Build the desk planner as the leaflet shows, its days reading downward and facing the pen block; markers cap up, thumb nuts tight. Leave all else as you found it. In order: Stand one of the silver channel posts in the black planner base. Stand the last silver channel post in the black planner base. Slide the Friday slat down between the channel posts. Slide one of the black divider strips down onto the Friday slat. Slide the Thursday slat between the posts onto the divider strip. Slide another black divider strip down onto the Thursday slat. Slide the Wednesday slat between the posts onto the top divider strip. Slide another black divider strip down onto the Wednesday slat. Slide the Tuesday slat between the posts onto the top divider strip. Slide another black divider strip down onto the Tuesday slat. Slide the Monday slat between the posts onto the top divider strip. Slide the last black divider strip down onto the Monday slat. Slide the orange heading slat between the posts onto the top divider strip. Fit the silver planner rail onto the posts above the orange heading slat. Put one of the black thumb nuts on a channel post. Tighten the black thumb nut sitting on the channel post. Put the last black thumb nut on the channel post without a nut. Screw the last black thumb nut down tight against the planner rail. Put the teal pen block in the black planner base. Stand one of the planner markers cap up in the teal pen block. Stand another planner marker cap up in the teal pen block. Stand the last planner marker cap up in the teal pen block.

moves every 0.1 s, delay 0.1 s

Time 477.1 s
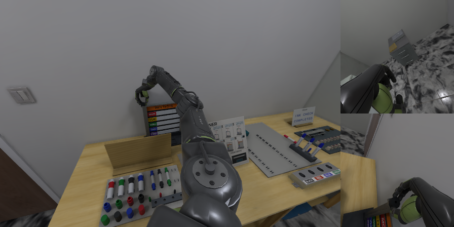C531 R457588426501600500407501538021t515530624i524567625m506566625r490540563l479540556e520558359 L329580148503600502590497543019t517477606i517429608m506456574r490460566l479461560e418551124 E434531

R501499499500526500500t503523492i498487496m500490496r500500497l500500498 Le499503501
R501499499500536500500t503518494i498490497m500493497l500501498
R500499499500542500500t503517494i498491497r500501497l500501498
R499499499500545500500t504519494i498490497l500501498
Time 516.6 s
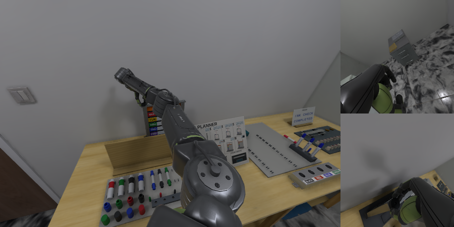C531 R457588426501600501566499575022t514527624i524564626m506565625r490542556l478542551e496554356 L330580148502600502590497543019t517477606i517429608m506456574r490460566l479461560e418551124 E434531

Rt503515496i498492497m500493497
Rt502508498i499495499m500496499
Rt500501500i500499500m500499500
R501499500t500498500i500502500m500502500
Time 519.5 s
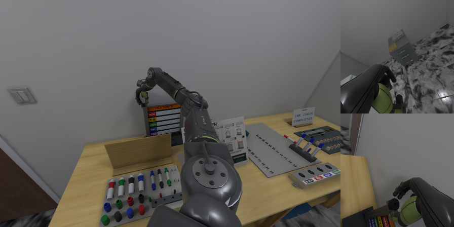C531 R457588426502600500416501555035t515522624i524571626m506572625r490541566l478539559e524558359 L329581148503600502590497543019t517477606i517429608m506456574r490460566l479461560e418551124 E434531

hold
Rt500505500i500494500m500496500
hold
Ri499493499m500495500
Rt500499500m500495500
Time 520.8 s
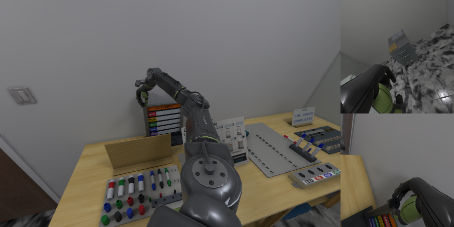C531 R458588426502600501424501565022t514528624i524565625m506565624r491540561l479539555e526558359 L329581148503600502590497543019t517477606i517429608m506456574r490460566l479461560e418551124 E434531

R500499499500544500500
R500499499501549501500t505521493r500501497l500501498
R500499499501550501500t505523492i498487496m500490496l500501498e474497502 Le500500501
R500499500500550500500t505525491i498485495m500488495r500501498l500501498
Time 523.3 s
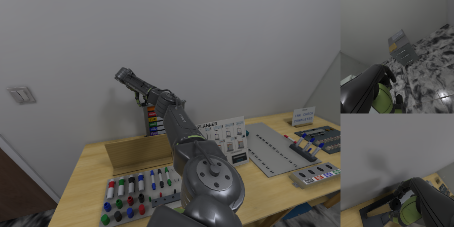C531 R457587426502600501560499580038t514520625i524574625m506573626r490541562l479539558e499556357 L330580148503600502590497543019t517477606i517429608m506456574r490460566l479461560e418550124 E434531

R502499499499454500500r500500502
R502499498499450500500r500500502
R501498499499449500500
R501498499500450501500
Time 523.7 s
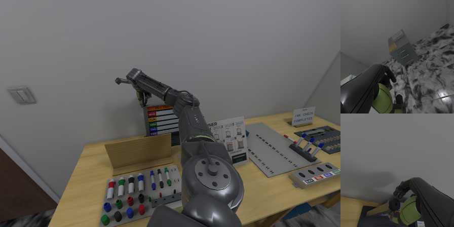C531 R457588426502600500501500600038t515520625i524573625m506573626r490541565l479539560e518557359 L329580148503600502590497543019t517477606i517429608m506456574r490460566l479461560e418552124 E434531

R500498500500458501500
R501498500500471501500
R500498500500484501500
R501498499500494501500
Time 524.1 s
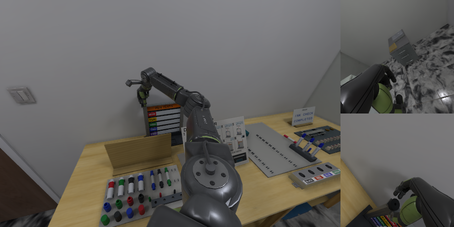C531 R457588426502600500443501582038t515520625i524573625m506573626r490541565l479539560e526558359 L329580148503600502590497543019t517477606i517429608m506456574r490460566l479461560e417552124 E434531

hold
R502499499500500500500
hold
hold
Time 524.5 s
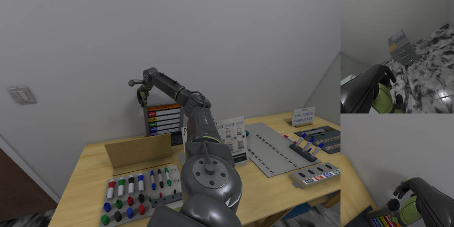C531 R457588426502600500438501579038t515520625i524573625m506573626r490541565l479539560e527558359 L329580148503600502590497543019t517477606i517429608m506456574r490460566l479461560e417552124 E434531

Rt500507499i500489500m500489499
R502499499
Rt500506500i500495500m500495500
Rt500499500i500499500
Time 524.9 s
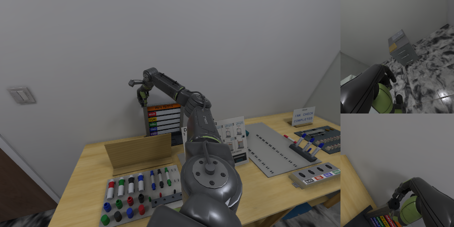C531 R458588426502600500438501579025t515524624i524565626m506565625r490541565l479539560e527558358 L329580148503600502590497543019t517477606i517429608m506456574r490460566l479461560e417552124 E434531

R501498499t501513497i499494498m500495498r500500499l500500499
R501498499500501500500t502526491i498486495m500487494r500500497l500500497
R501498499500506500500t504535486i497482493m499483492l501500497
R501498499501512500500r500500497
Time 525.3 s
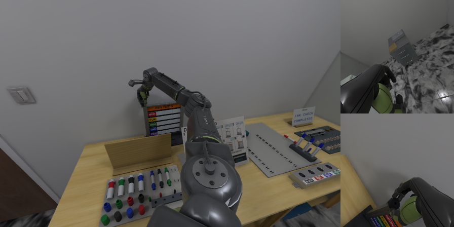C531 R458588426502600500440501580022t515527624i524564625m506564625r490541563l478539558e527558358 L329580148503600502590497543019t517477606i517429608m506456574r490460566l479461560e417552124 E434531

R500498499501519500500i497481494m499483493r500500497l501501498
R501498499500524500500l500500498
R501498499500526500500r500500497l500500498
R501499499500526500500t508530488i497484494m501484493l500500498e486497501 Le500500501
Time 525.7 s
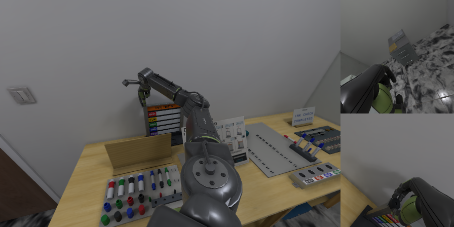C531 R458588426502600500466500594020t510528623i524562625m504564625r490541560l479540555e526558359 L329580148503600502590497543019t517477606i517429608m506456574r490460566l479461560e418552124 E434531

R502499499500526500500t510527490i497487495m501485494r500501497l500501498
R502498499500526500500t511524492i497489496m501487495l500501498
R502499499500522500500t512522493i498490496l500501498
R501499500500516500500t512521494i498491497m499488495r499501499l500501498
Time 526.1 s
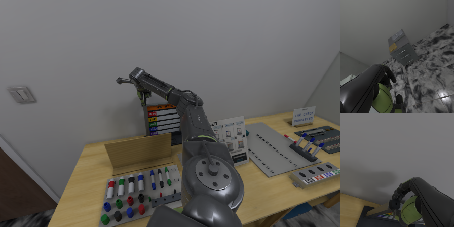C531 R457587426501600501503499600020t509528623i524561625m506565625r490541557l479541553e520557359 L329580148503600502590497543019t517477606i517429608m506456574r490460566l479461560e418551124 E434531

R501499500500509500500t513520494i498492497m499489495r499501499
R502499499t513519494l500501499
Rt513519495r500501499
R502499499500501500500t512520494i497491497
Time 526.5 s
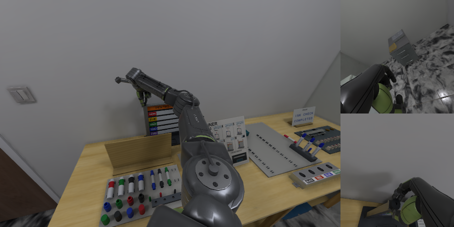C531 R458587426501600501514499599021t511527623i525562625m506565625r490542556l478542551e516557359 L330580148503600502590497543019t517477606i517429608m506456574r490460566l479461560e418551124 E434531

Rt512524492i497489496m499487494
R502499500500502500500t512525491m499486494
R502499500500509500500t512527490i497488495
R502499499500516500500t512528490i497487495m500485494
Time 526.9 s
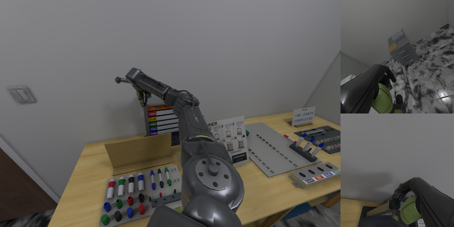C531 R458587426501600501516499599021t512527624i524562625m506564625r490543556l478542551e516557359 L329580148503600502590497543019t517477606i517429608m506456574r490460566l479461560e418551124 E434531

R502499499500519500500t512529489
R501499499500518500500t513529489
R502499500500511500500t513528490
hold
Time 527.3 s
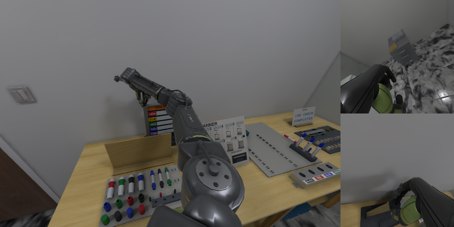C531 R458587426501600500540499592021t512527624i524561625m507565625r490543556l478542551e509556358 L330580148503600502590497543019t517477606i517429608m506456574r490460566l479461560e418551124 E434531

R502499499t514526491i498489496m498485494
Rm498486494
R502499499500502500500t514525491
R502499499500505500500t514524492m499487495
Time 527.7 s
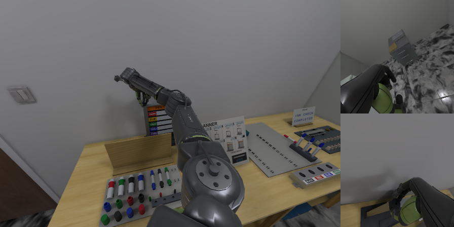C531 R458587426501600500541499591021t512527624i525561625m506564625r490543556l478542551e508556358 L330580148503600502590497543019t517477606i517429608m506456574r490460566l479461560e418551124 E434531

R501499500500508500500t515524492i497490497
R501499500500510500500
R502499499500510500500
R502499499500506500500t498516495m501487495
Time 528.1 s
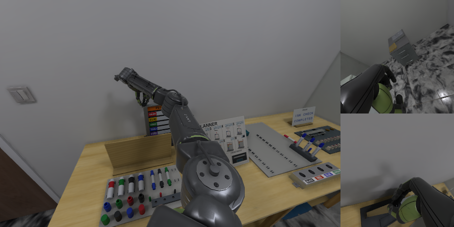C531 R458587426502600500551499586006t528537621i523555623m505561624r490543556l478542551e505556358 L330580148503600502590497543019t517477606i517429608m506456574r490460566l479461560e418551124 E434531

R501498498500502500500t488500501i500499500m501494498
hold
R499498496t489497502m500496499
R500498496t489494503i500500501m500498500
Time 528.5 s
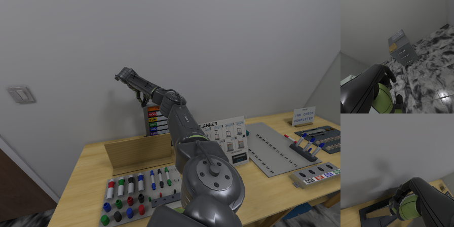C531 R458587426502600501554499584000t526544619i523555623m506558624r490543556l478542551e503555357 L330580148503600502590497543019t517477606i517429608m506456574r490460566l479461560e418551123 E434531

R501496497t489492503m500498500
R502494499t489491504i501501501m500499500r500500501l501499501
R502490498i501500500m500498500r500499503l501499502
R502487497t491493502r500499504l501499503
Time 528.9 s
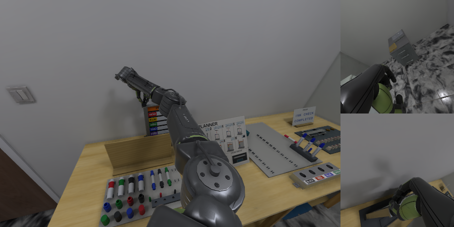C531 R458586427502600500554499584001t524541622i523556625m506557624r490543556l478541551e503555357 L330580148503600502590497543019t517477606i517429608m506456574r490460566l479461560e418551123 E434531

R502490496i500505500m500504500r500499504l500499503
Rt492493502i500507501m500506501r500498508l501498507
R501498499
Rt499497501l500499504
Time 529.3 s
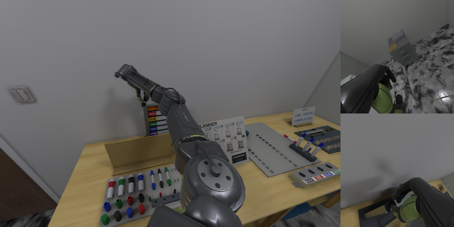C531 R458583427502600501554499584013t516533624i523561625m506561625r490540564l479539557e502554358 L330580148502600502590497543019t517477606i517429608m506456574r490460566l479461560e418551124 E434531

hold
hold
R500499499
hold
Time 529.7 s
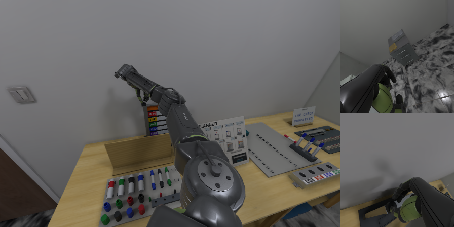C531 R458584427502600500554499584016t515532624i524562625m506562625r490540566l478539560e502554357 L329580148503600502590497543019t517477606i517429608m506456574r490460566l479461560e418551124 E434531

hold
hold
Rt500494500i500505500m500505500
Rt500488500i500512500m500512500
Rt500489500
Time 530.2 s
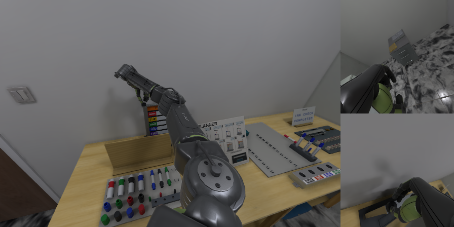C531 R458584427502600500554499584018t515530625i524563625m506563625r490540566l478539560e501554357 L329580148503600502590497543019t517477606i517429608m506456574r490460566l479461560e418551124 E434531

hold
hold
hold
hold
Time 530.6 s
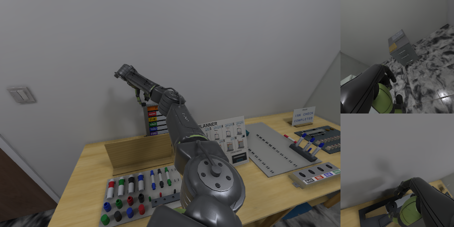C531 R458584427502600500554499584040t515520625i524574625m506574625r490540566l478539560e501554357 L329580148503600502590497543019t517477606i517429608m506456574r490460566l479461560e418551124 E434531

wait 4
R502499499
hold
hold
hold
R501502498
R501506497
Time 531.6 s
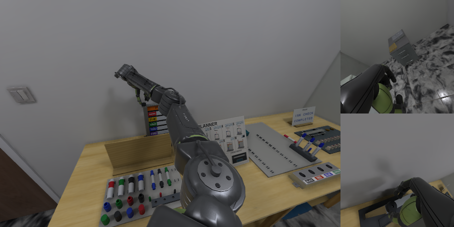C531 R458584427502600500554499584040t515520625i524574625m506574625r490540566l478539560e502554357 L329580148503600502590497543019t517477606i517429608m506456574r490460566l479461560e418551124 E434531

R502508497
R502507498
R501504499
hold
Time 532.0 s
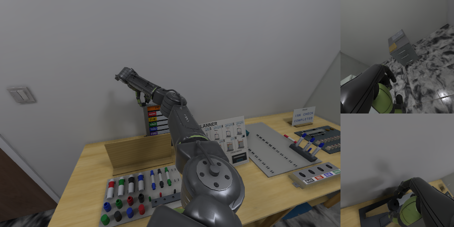C531 R458587426502600500554499584040t515520625i524574625m506574625r490540566l478539560e503556358 L329580148503600502590497543019t517477606i517429608m506456574r490460566l479461560e418551124 E434531

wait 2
Rt500501500i500499500m500499500
hold
R501499500500499500500
R501499500500493500500
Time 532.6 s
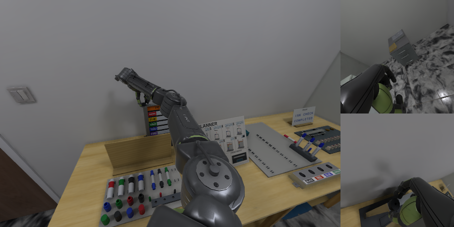C531 R458587426502600500554499584038t515520625i524573625m506573625r490540566l478539560e503556358 L329580148503600502590497543019t517477606i517429608m506456574r490460566l479461560e418551124 E434531

R502499499500485500500
R502499499500473500500e530500503
R502498499500463500500
R502498499499458500500
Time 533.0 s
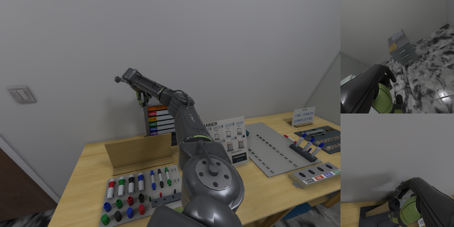C531 R458588426502600501525499597038t515520625i524573625m506573625r490540566l478539560e511557359 L330580148503600502590497543019t517477606i517429608m506456574r490460566l479461560e418551124 E434531

R501499499499455500500
R501499499500455501500
R501498499500459501500
R501497500500470501500
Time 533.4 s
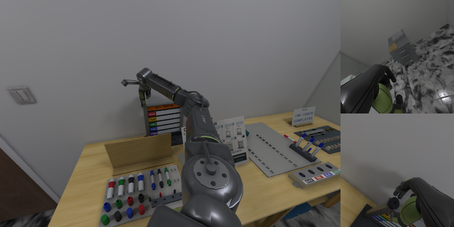C531 R458588426502600501461500592038t515520625i524573625m506573625r490540566l478539560e525558359 L329580148503600502590497543019t517477606i517429608m506456574r490460566l479461560e417551124 E434531

R501498500500481501500
R501499499500490500500
R501499499
hold
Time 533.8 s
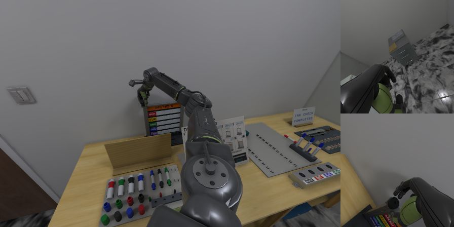C531 R458588426502600501439501579038t515520625i524573625m506573625r490540566l478539560e528558358 L329580148503600502590497543019t517477606i517429608m506456574r490460566l479461560e417551124 E434531

hold
R500498499t500511500i500489500m500489500
R499499499t501509499i500496500m500496499r500501499l500500499
Rt500504500i500496500m500496500l501500500
Rt501505499i500496499m500497499
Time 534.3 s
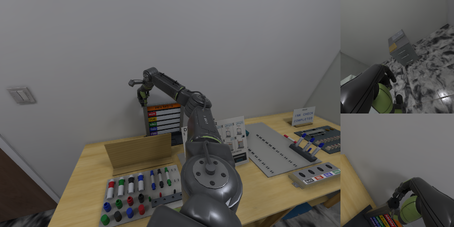C531 R458588426502600501439501579026t515527624i524568626m506567625r490540566l478539559e528558358 L329580148503600502590497543019t517477606i517429608m506456574r490460566l479461560e417551124 E434531

Rt502518495i499488497m500490497r500500498l500501498
R501499499500501500500t503532488i498483495m499485494r500500497l500500497
R501498499500505500500t504535485i497482494m499484493l501500497
R500498499500511500500t505535485i497481494m499484493r500500497l501501498
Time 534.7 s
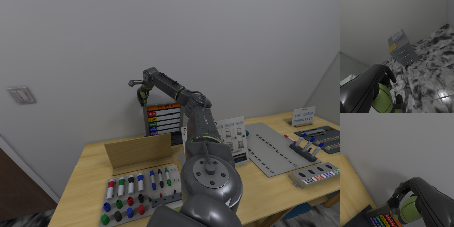C531 R458588426502600501440501580021t514529624i524566625m506564624r490541563l479539557e527558358 L329580148503600502590497543019t517477606i517429608m506456574r490460566l479461560e417551124 E434531

R500498499500517501500r500500497l501501498
R501498498500522500500l500500498
R501499498500524500500t508532487i497482494m500485494r500500497l500500498
R501498499501523500500t510529489i497485495m500486495l500500498
